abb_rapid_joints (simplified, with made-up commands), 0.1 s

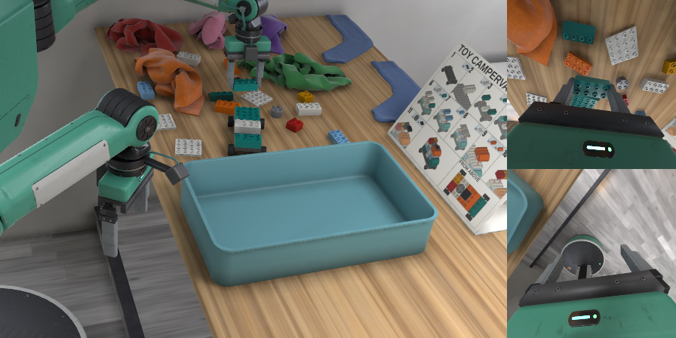R joints 104 48 -88 114 -76 98 -113, 506 -204 226, 0 0 -100, 0 -100 0, 110. L joints 95 88 -97 97 -85 84 -52, 483 595 89, 5 -9 -99, 87 50 0, 63. Torso joints 570. Base. Camera 890 -1080 1025, -17 80 -57, 96 27 10
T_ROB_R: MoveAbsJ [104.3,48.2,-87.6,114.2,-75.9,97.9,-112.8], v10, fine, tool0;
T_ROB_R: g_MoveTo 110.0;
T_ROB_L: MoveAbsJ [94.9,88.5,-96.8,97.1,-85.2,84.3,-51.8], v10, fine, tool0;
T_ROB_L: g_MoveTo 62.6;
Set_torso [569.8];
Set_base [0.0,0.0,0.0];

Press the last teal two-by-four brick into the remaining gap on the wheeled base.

T_ROB_R: MoveAbsJ [104.4,48.2,-87.8,114.3,-75.8,97.7,-112.8], v10, fine, tool0;
T_ROB_L: MoveAbsJ [102.7,84.0,-105.8,100.7,-83.7,81.9,-48.7], v400, fine, tool0;
T_ROB_L: g_MoveTo 52.7;
